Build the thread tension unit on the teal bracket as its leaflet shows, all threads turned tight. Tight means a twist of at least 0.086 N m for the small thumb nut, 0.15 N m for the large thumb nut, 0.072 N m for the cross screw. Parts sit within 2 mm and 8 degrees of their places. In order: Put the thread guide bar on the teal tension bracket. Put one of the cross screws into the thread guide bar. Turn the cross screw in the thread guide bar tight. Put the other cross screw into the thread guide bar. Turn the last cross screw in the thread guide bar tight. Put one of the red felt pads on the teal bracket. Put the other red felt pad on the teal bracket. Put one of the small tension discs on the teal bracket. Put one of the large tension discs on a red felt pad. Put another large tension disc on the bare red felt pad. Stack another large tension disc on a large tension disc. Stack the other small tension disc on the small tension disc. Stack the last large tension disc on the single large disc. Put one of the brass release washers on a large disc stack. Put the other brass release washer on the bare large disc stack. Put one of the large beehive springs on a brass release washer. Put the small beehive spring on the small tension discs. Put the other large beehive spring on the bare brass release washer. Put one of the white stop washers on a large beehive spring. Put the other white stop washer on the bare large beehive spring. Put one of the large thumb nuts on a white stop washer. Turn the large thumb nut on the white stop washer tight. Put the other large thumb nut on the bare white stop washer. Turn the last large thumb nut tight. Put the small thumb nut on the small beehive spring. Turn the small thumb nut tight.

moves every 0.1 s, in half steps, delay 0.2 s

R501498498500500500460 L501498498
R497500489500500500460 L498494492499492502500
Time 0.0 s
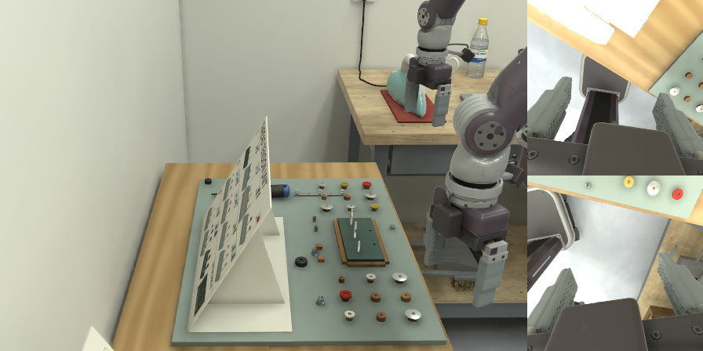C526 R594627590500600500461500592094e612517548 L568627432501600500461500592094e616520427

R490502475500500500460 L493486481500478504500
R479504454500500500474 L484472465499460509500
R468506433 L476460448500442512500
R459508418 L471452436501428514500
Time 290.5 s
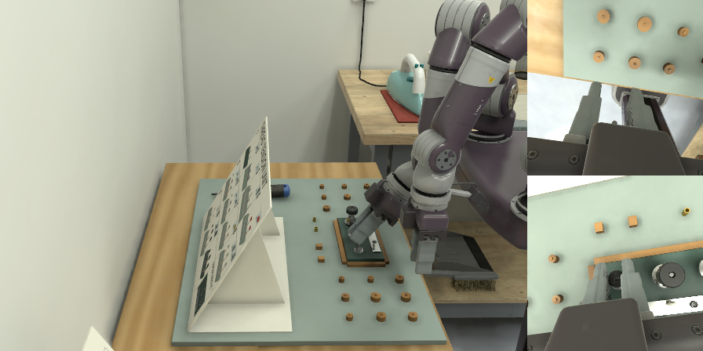C526 R549677543441581499499500600017e597565559 L574665496500600500501500600032e609547504

R501506503
R502512501
hold
R502508501
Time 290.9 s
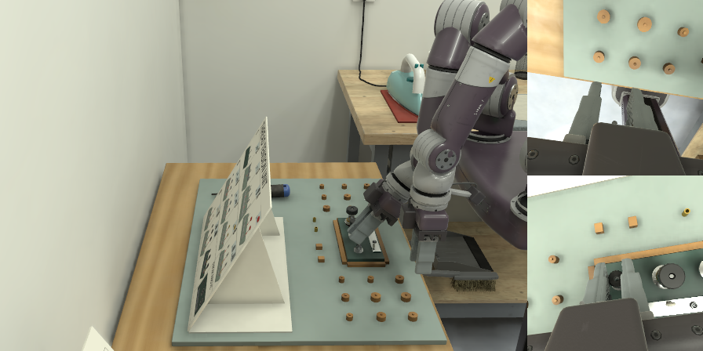C526 R549678543441581499499500600017e597565559 L574664496500600500501500600032e609547504

hold
hold
R502500501500500500500
R503494502499500502500
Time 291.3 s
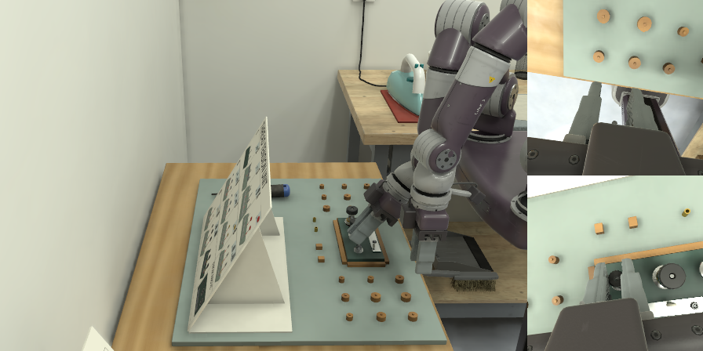C526 R549678543440580499499500600017e597565559 L574664496500600500501500600032e609547504

R504490500499500509500
R506490501501500517500
R509494501501500522500
R509496501499500521500
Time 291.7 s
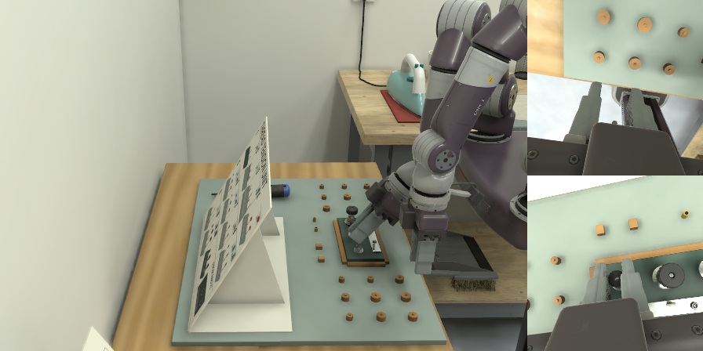C526 R549676542437578499499501600017e598565558 L574665496500600500501500600032e609547504

R504496500499500513500
R502498501
hold
hold
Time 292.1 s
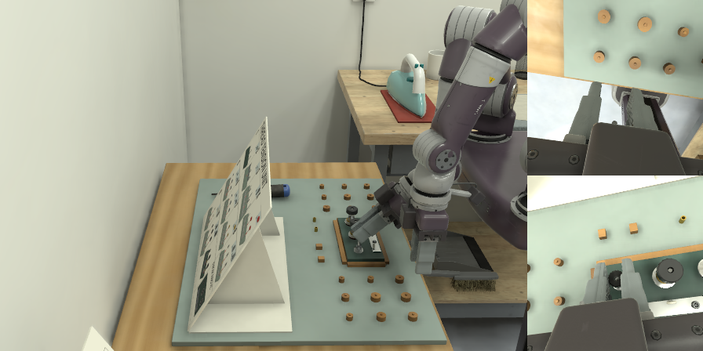C526 R550676542428570499499500600017e601568555 L574664496500600500501500600032e609547504

R501504503
R501510503
R501512503
R502510501
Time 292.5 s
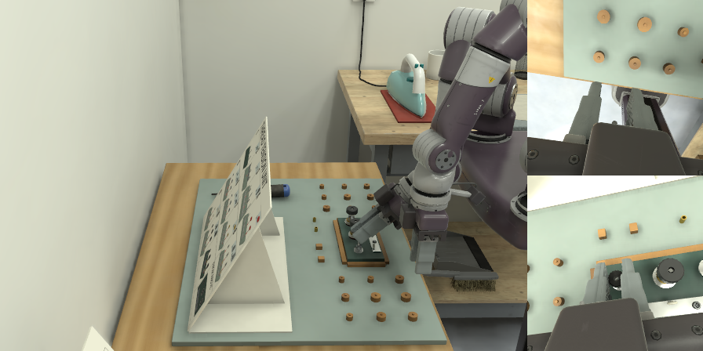C526 R550677542428570499499500600017e601569554 L574664496500600500501500600032e609547504

R502506504
R502502504
hold
hold
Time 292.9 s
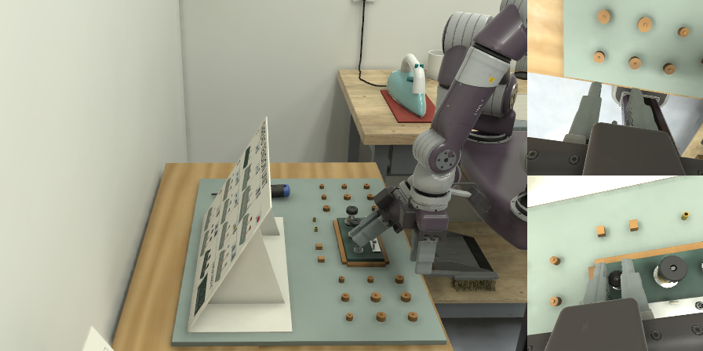C526 R550679542428569499499500600017e600571553 L574665496500600500501500600032e609547504

hold
R501500503e504502505
hold
hold
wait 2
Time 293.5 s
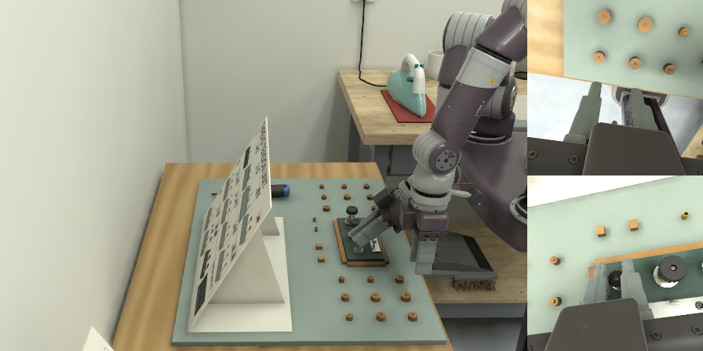C526 R550679542428570499499501600017e600571554 L574665496500600500501500600032e610548504

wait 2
R501498503
R501498503500500500510
Re523510528
R502498501
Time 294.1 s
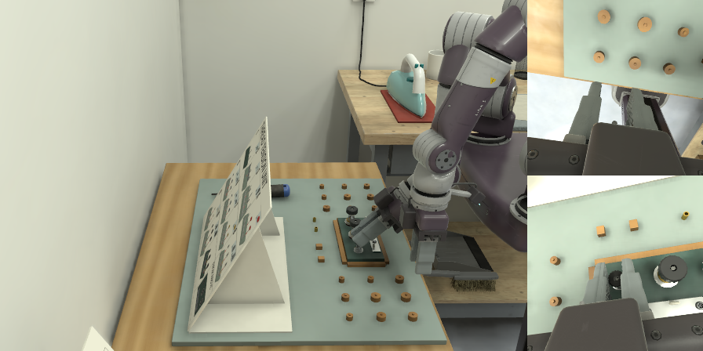C526 R550679542428570499499501600019e600571554 L574665496500600500501500600032e610548504

R503492499
R503484499
R503478499510480495500
R504478498526454485500
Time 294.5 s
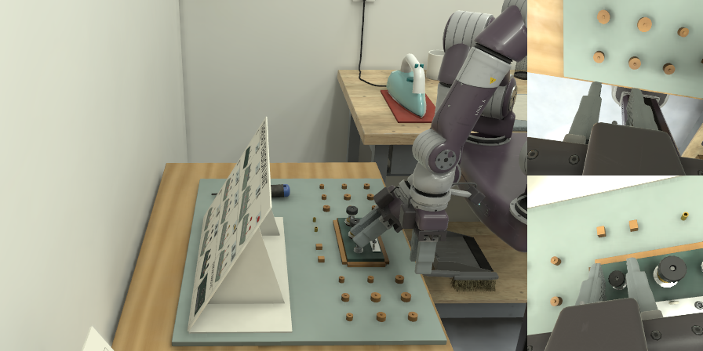C526 R550678542428570499499501600027e601570554 L574665496500600500501500600032e610548504

R504478498533438480500
R504480498532434482500
R506488499528430485500
R506496499526428485500
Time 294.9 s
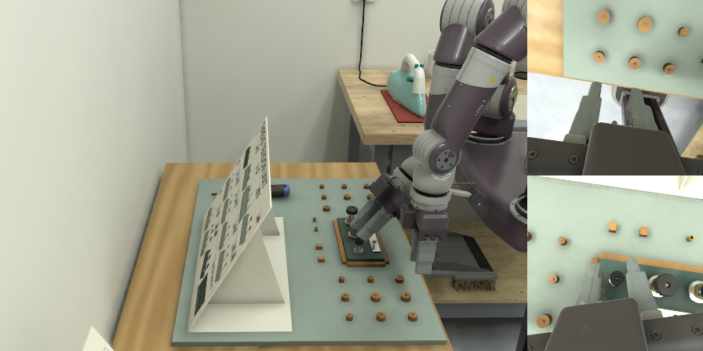C526 R551673541438578489465485592027e600563561 L574665496500600500501500600032e610548504

R506498501523426489500
R505498503519426493500
R507498504519426493500
R506498506525426494500
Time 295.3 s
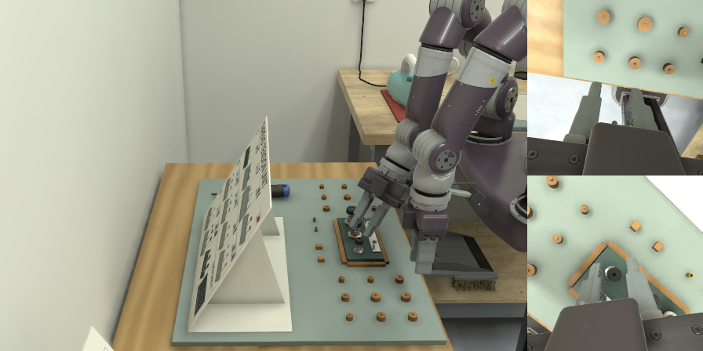C526 R552672541456586476421476557027e597558570 L574665496500600500501500600032e610548504

R504500505532428494500
R505504503539428494500e482494475
R502508504543422491500e479508485
R499508509552406487500
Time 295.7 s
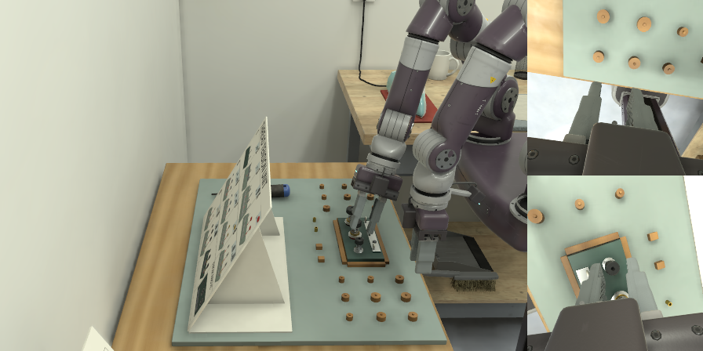C526 R553672541474593474403475506027e593556574 L574664496500600500501500600032e610548504

R497514524564386483500e519578507 Le500500500
R489524540574372482500
R487522555573372491500e515592498 Le512508503
R481508542556388504500
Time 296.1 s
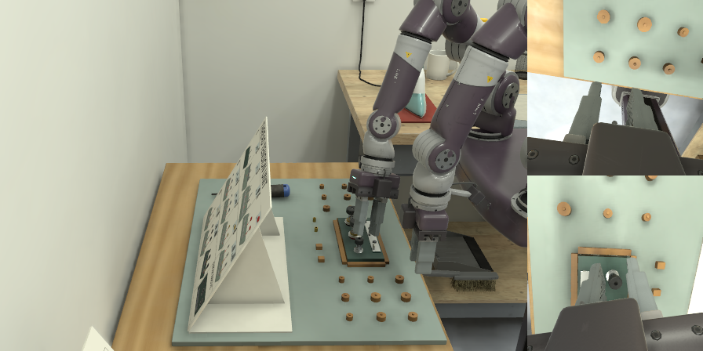C526 R555673536492596473408482465027e590556572 L574665496500600500501500600032e607547504

R496506514535434508500e547566500 L502500501500498500500e508506502
R503494499528474508500e556556501 L502496501
R506498499e561562504
Re561560507
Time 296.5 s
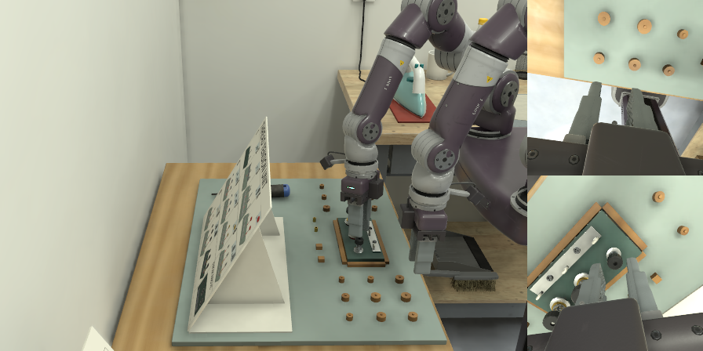C526 R553675543503599489446492416027e584560571 L573665496500600500500500600032e608547504

Re560560506
Re560560506
Re560560506
Re542492474
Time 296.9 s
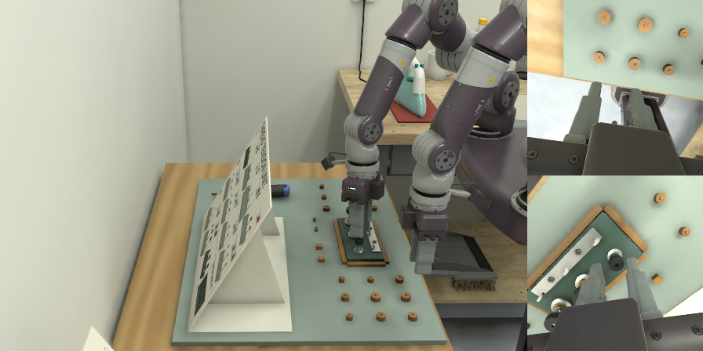C526 R553675543503599489446492417027e584560571 L574665496500600500500500600032e609548504

Re520478505 Le500500500
R502500501498502499500
hold
R501496503
